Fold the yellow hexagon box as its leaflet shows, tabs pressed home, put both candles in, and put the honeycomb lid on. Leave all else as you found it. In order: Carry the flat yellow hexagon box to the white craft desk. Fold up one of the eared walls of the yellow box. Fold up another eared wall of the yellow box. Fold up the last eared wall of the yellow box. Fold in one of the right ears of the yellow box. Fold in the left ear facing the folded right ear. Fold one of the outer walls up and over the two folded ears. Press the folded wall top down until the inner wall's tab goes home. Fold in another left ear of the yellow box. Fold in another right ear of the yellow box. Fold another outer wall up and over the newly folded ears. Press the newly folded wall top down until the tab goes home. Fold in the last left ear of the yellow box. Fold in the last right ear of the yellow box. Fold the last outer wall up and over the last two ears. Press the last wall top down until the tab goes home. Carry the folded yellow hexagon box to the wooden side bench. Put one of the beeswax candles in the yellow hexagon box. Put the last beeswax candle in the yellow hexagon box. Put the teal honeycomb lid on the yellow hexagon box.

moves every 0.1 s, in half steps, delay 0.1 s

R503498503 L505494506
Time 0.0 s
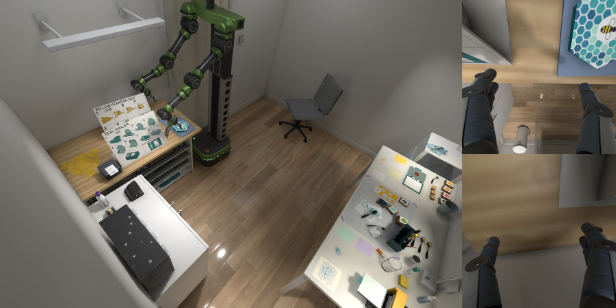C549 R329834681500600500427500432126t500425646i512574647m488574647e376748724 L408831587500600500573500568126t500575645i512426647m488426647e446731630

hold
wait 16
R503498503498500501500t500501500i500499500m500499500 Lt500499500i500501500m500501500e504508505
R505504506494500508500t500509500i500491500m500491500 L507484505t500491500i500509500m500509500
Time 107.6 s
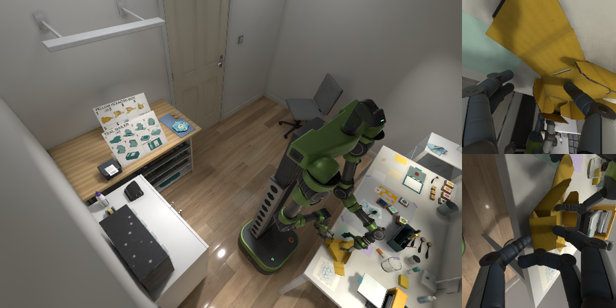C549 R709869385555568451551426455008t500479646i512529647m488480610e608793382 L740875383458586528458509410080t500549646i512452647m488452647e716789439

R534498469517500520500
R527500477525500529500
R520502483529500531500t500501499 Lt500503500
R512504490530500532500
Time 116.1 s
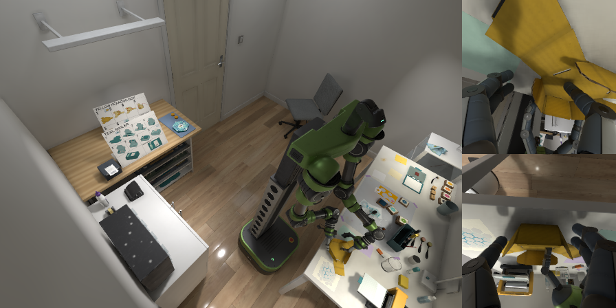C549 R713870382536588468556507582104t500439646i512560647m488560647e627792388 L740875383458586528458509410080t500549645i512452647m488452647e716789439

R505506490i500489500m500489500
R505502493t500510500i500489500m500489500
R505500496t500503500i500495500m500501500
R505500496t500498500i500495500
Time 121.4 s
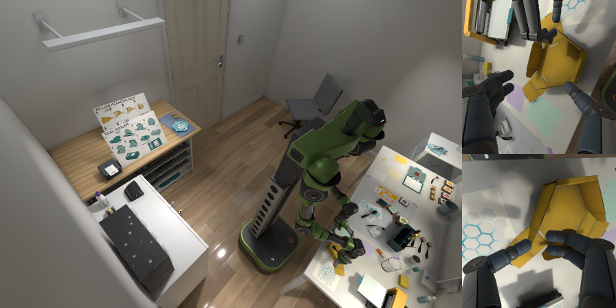C549 R717867355521595522566469568019t500481630i512518630m488517630e636790378 L728851384530572437434563541081t500549646i512452647m488452647e683787486

hold
hold
L497498500
hold
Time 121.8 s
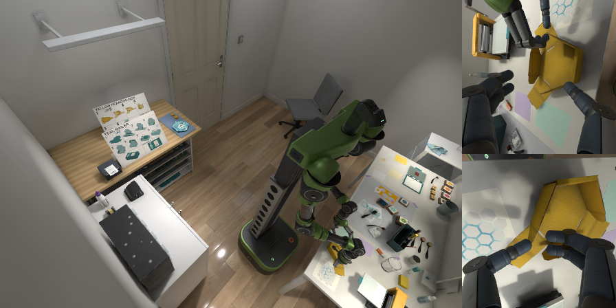C549 R717867354521595522566469568019t500481630i512518630m488517630e636790378 L727851384525569432444568547081t500549646i512452647m488452647e681786488

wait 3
R498498504 L496498501
hold
hold
L498498501
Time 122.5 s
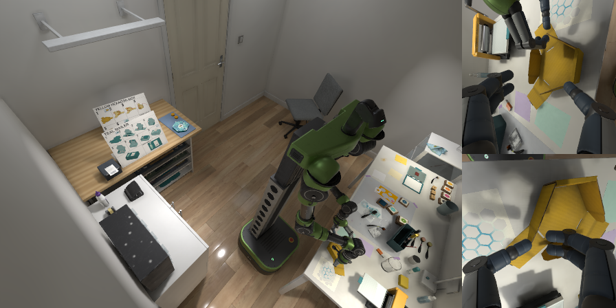C549 R717867355521595522566469568019t500481630i512518630m488517630e636790378 L727851383525569432443568547081t500549646i512452647m488452647e682786488

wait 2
L496498501497522490500
L491500502493542480500
L490500503492556472500
L489500502492558472500
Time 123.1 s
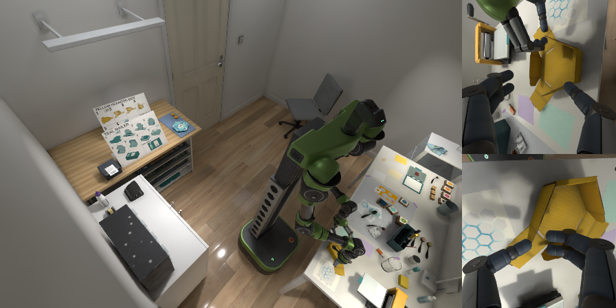C549 R717867355521595522566469568019t500481630i512518630m488517630e636790378 L726851383521566428452571552081t500549646i512452647m488452647e681786488

L489500502492560472500
L489500502494560471500
L489500502495560473500
L490500501497560471500
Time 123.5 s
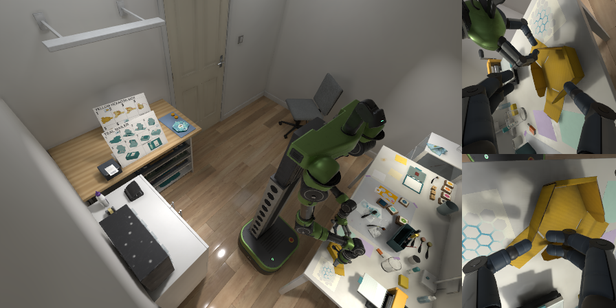C549 R717867355521595522566469568019t500481630i512518630m488517630e636790378 L724851383504560420486579560081t500549646i512452647m488452647e678786488

L490500501497558471500
L489500499497558471500
L489500499499558472500
L490500498499558472500
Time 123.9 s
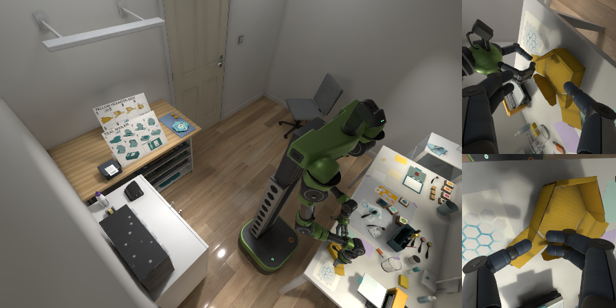C549 R717867355521595522566469568019t500481630i512518630m488517630e636790378 L722851383485560421522580556081t500549646i512452647m488452647e678786486

L490500498502558472500
L489502499502558472500
L489502499502558472500
L487502498502558472500
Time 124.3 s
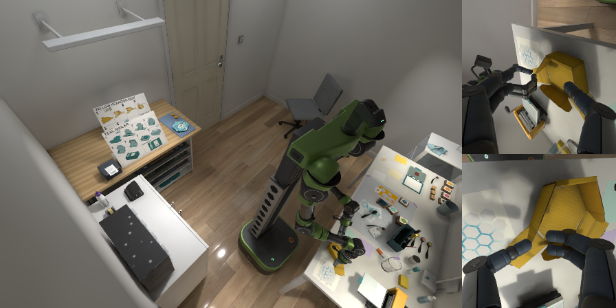C549 R717867355521595522566469568019t500481630i512518630m488517630e636790378 L720852383469564430553573543081t500549646i512452647m488452647e680787484

L487502498504558470500
L487502498505558469500
L487502498505560466500
L486502496507562465500
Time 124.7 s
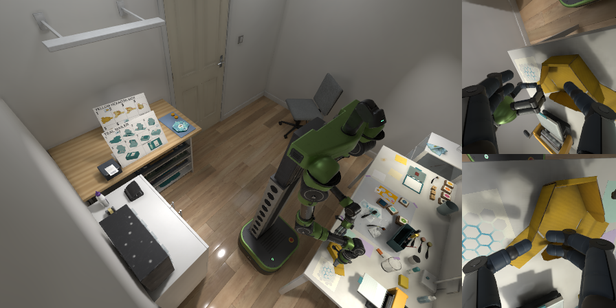C549 R717867355521595522566469568019t500481630i512518630m488517630e636791378 L718852383458572445577560521081t500549646i512452647m488452647e683788483

L485506497508564464500
L483508496508564464500
L485510497510560465500
L485512497511556467500
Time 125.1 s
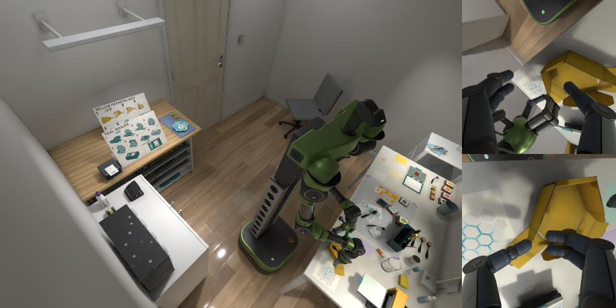C549 R717867355521595522566469568019t500481630i512518630m488517630e636791378 L716854383458584466591541490081t500549646i512452647m488452647e687789481

L487516498509548471500
L489520499507538478500
L493514498504522486500
hold
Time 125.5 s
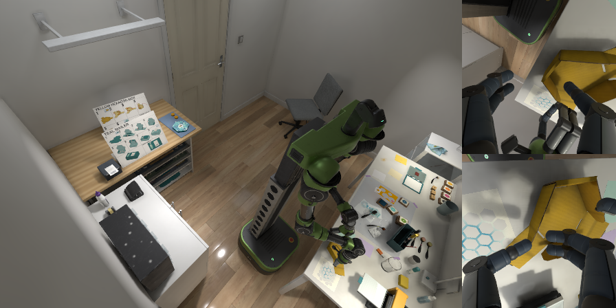C549 R717867355521595522566469568019t500481630i512518630m488517630e636791378 L714857383466593483589526464081t500549646i512452647m488452647e691790480

L497502500500502497500
hold
hold
R496498501 L498512504500502500500
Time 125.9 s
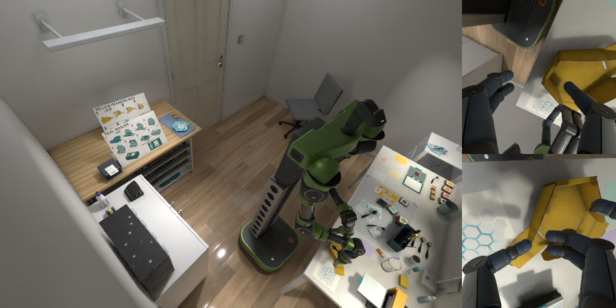C549 R717867355521595522566469568019t500481630i512518630m488517630e636791378 L713858382468594485589523460081t500549646i512452647m488452647e692790480

R494498502 L500528506
R494498502500502500500 L500542506500502500500
L498548504
L500546503
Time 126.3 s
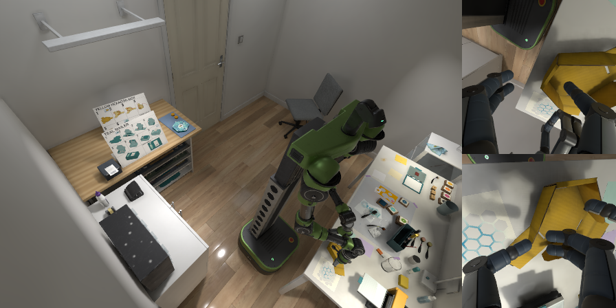C549 R717867355521595522566469568019t500481630i512518630m488517630e635791379 L713862383468594486588524459081t500549646i512452647m488452647e692790480

L498542501
L498536501
L498530501
L498524501
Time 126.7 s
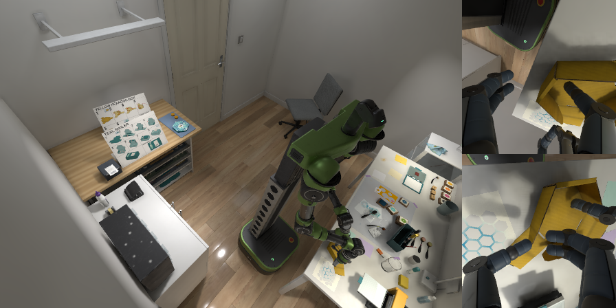C549 R716867355521595522567469568019t500481630i512518630m488517630e635791379 L714870383468594486588524459081t500549646i512452647m488452647e692790478

L498518501
L498512501
hold
Lt500502500
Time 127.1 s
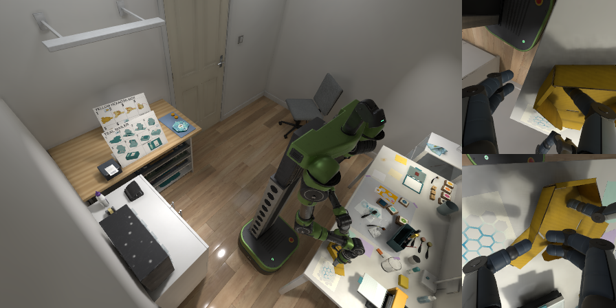C549 R716867355522595522567469568019t500481630i512518630m488517630e635791379 L714873383469594485588522459079t500548645i512452647m488452647e692790478

hold
hold
Lt500504501
R500502500
R500516500 Lt500505501
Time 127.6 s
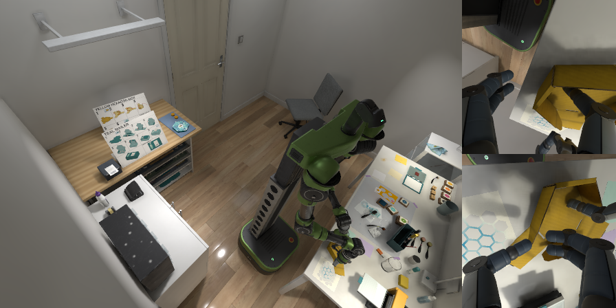C549 R716867355522595522567469568019t500481630i512518630m488517630e635791379 L714873383470594485589522459078t500547645i512452647m488452647e692791478

R500530500
R497538500
R497534500500498500500 Lt500505500
R498524501500486500500 Lt500506500
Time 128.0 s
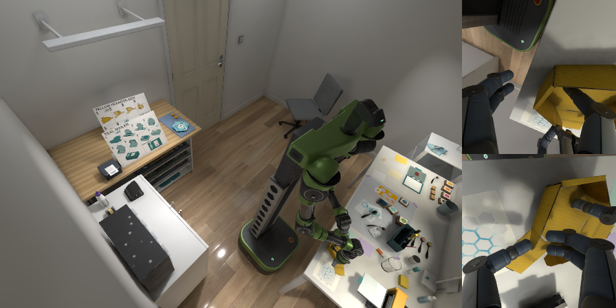C549 R716871355521595522567469568019t500481630i512518630m488517630e636790378 L714873383470594484589521459079t500547646i512452647m488452647e692791478

R498512504500470500500
R500504506500460500500
R500502506500458500500 Lt500507500
R504502505500458500500
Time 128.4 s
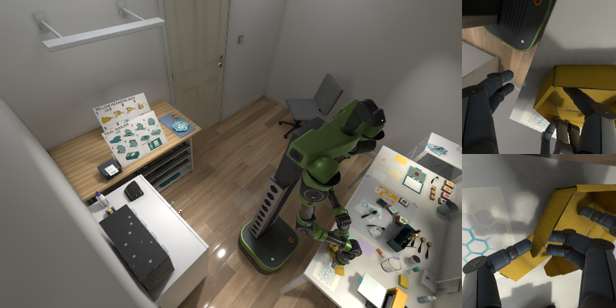C549 R716875356518595525556469577020t500481630i512518630m488517630e637790378 L714873383470594485589521459079t500548645i512452647m488452647e692790478

R505500503500456500500 Lt500507500
R505500503500456500500
R505500503500456500500 Lt500508500
R505500506500458500500
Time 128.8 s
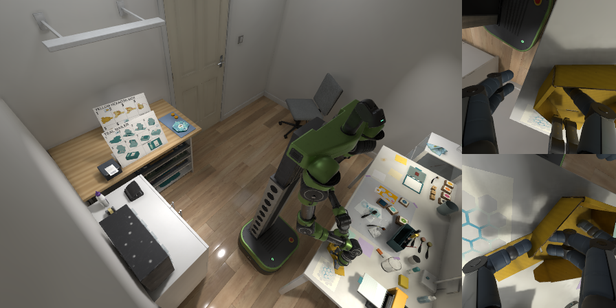C549 R717875357510595529534469589020t500481630i512518630m488517630e638790378 L714873383470594485589521459079t500548645i512452647m488452647e692790478

R505500506502458499500
R505500509502458499500 Lt500508500
R505500512500456500500
R503500516500456500500 Lt500509500
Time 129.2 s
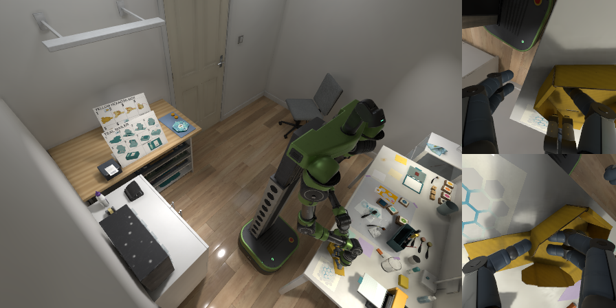C549 R718875358503595531510469594020t500481630i512518630m488517630e639790378 L714873383470594485589521459079t500548645i512452647m488452647e692790478

R501500520500458500500i500500501
R500500524500466497500
R498500525500476497500
R500500513500488500500t500501499
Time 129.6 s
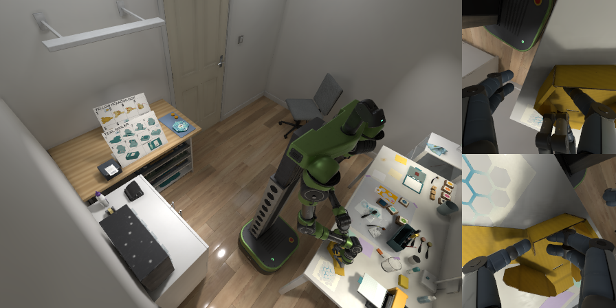C549 R718875361495595531486469594020t500480630i512518631m488517630e639790379 L714873383470594485589521459080t500548646i512452647m488452647e692790478

R506498495 Lt500509500
R509494479
R509486474t500501500
R506466479i500500499
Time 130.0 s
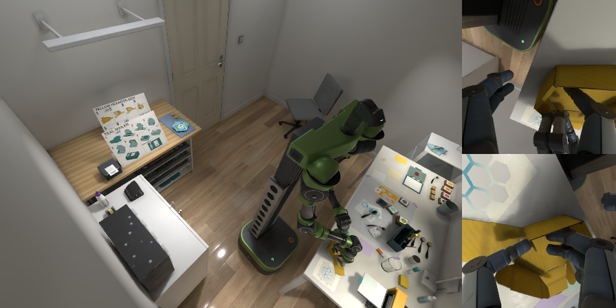C549 R719875361493595530481469593020t500481629i512518631m488517630e639790379 L714873383470594484589521459080t500549646i512452647m488452647e692790478

R508448482
R526456478500496500500 Lt500510500
R549478468500492500500t500499500 Lt500510499
R568494460500488500500
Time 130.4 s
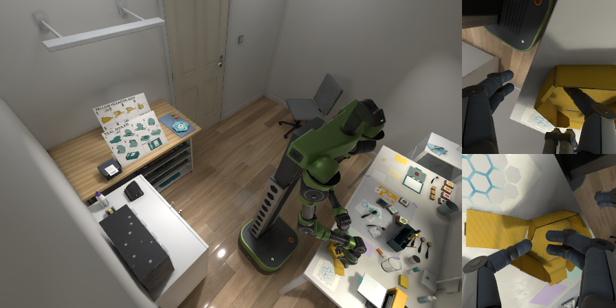C549 R721868357493595530480469593019t500482629i512518630m488517630e640789378 L714873383470594485589521459080t500549646i512452647m488452647e692790478

R570500459500488500500
R549500471
R522500486
hold
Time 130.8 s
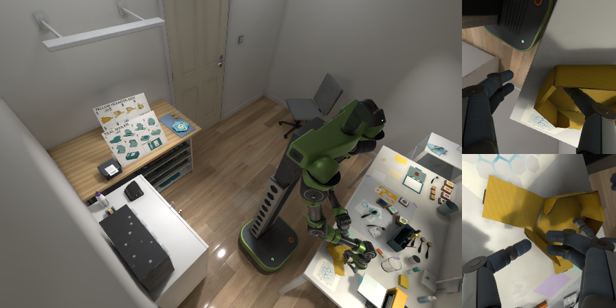C549 R732867351491595530474469591020t500481629i512518630m488517630e653784373 L714873383470594485589522459080t500548645i512452647m488452647e692790478

hold
hold
R500500500 Lt500510500
hold
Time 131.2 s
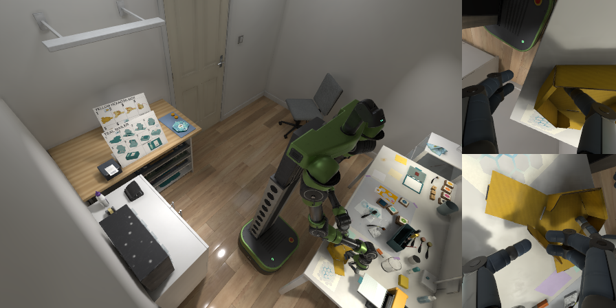C549 R732867350491595530474469591020t500481629i512518630m488517630e654784373 L714873383470594485588522459080t500549645i512452647m488452647e692790478

R505504506500498500500
R511508516500494500500
R514518525500492500500
R512528526
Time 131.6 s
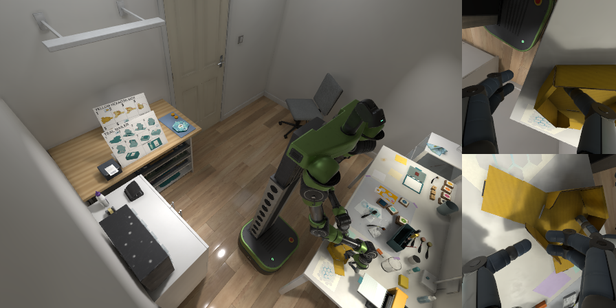C549 R734868352490595530472469591020t500481629i512518630m488517630e655784373 L714873383470594485589522459080t500549646i512452647m488452647e692790478

R504530526500502500500
R497522524500514500500 Lt500511500
R490514519500518500500
R489506515 Lt500511499
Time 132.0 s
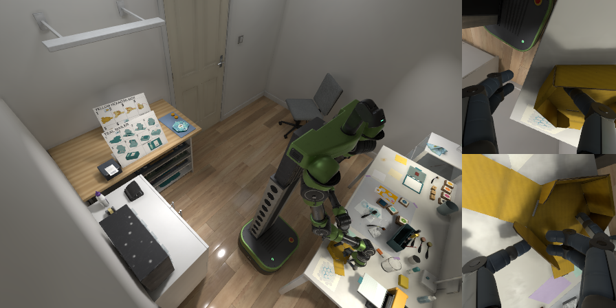C549 R734873357491595530475469592020t500480629i512518630m488517630e657783374 L714873383470594485589522459080t500549646i512452647m488452647e692790478

R492502509t500501500
hold
R496502495500496500500 Lt500511499
R491506484500488500500
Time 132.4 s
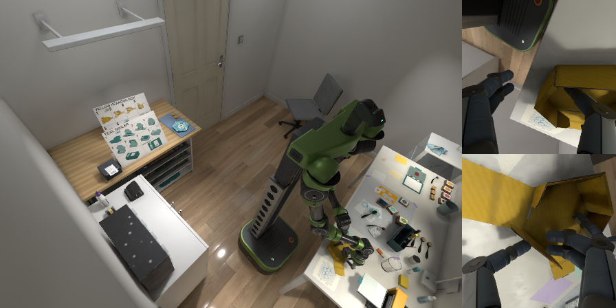C549 R733873358492595530478469593020t500480629i512518630m488517630e655784375 L713873383470594485589521459080t500549646i512452647m488452647e692790478

R486508475500486500500
R481508472500494500500
R482506476500508500500
R488504489500524500500
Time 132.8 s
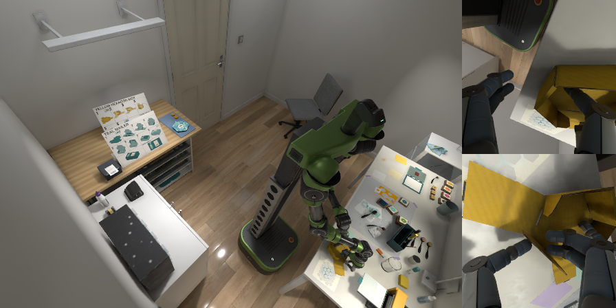C549 R731874354491595530473469591019t500481629i512518630m488517630e654784374 L714873383470594485588522459080t500549646i512452647m488452647e692790478

R494502500500536500500
R497502505500544500500
R497502505500544500500
R495500507500544500500
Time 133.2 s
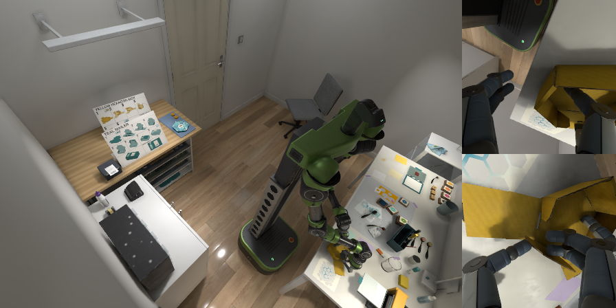C549 R730875354497595531494469595019t500481629i512518630m488517630e653785374 L714873383470594485589522459080t500549646i512452647m488452647e692790478

R495500507500544500500
R495500510500546500500
R496502511498546501500
R498500513498544501500
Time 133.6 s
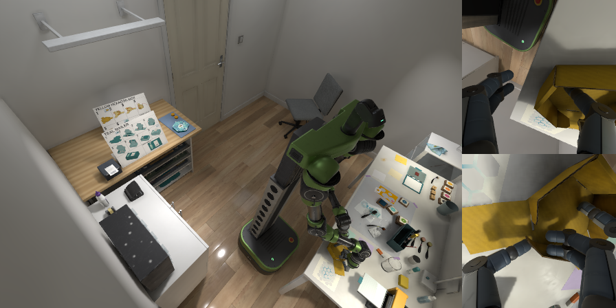C549 R729875355506595531520469593020t500481629i512518630m488517630e652785375 L714873383470594485589522459080t500549646i512452647m488452647e692790478

R499500514500544500500
R502500517500544500500
R505500522500540500500
R511500525500530500500
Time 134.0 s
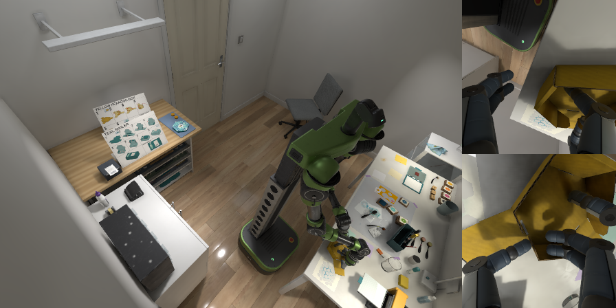C549 R729875357514595527544469584020t500481629i512518630m488517630e651785376 L713873383470594485589522459080t500549646i512452647m488452647e692790478

R513500521500518500500
Lt500511499
hold
hold
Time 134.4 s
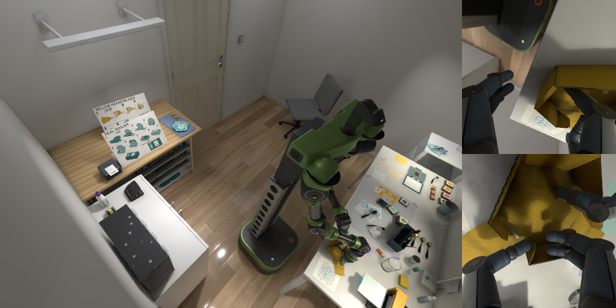C549 R731875361517595525553469579020t500481630i512518630m488517630e653785377 L713873383470594485589522459080t500549645i512452647m488452647e692790478

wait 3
R502500499
hold
Rt500501500
hold
hold
R495500494
R488500489
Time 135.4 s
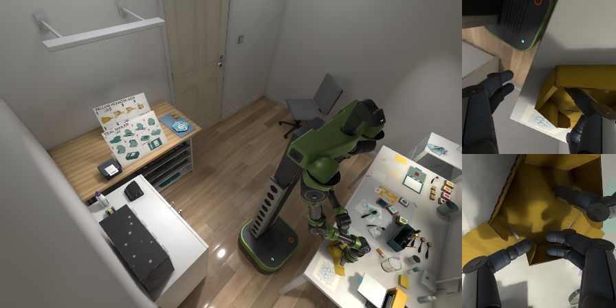C549 R731875360517595526553469579020t500481630i512518630m488517630e653785376 L713873383470594485589521459081t500550645i512452647m488452647e692790478

R483496483 Lt500509500
R482488482
R487466482
R490448485
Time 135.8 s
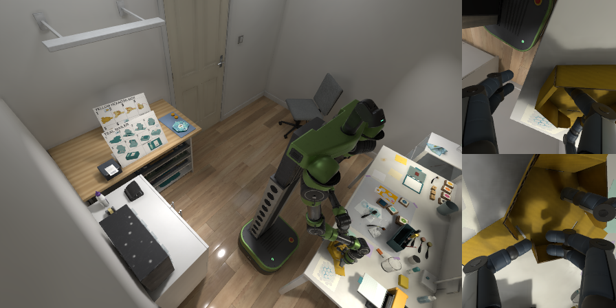C549 R729874358517595526553469579019t500481630i512518630m488517630e650786376 L714873383470594485589521459081t500550646i512452647m488452647e692790478

R490454477504492499500 Lt500509499
R487470464506484498500
R485486455509478498500t500499500
R482494452509476498500
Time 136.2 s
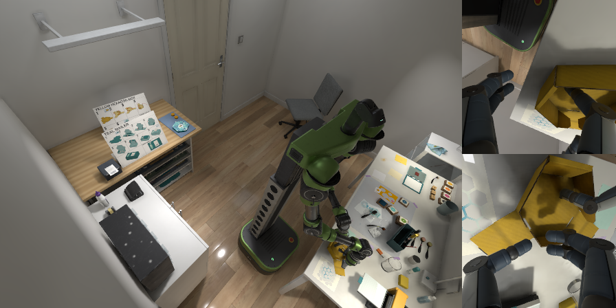C549 R727867354517595528550468581019t500481630i512518630m488517630e646787375 L714873383470594484589521459081t500550645i512452647m488452647e692790478

R484502453507476496500
R484510453507478496500
R484516453507478496500 Lt500508500
R484520451509476495500
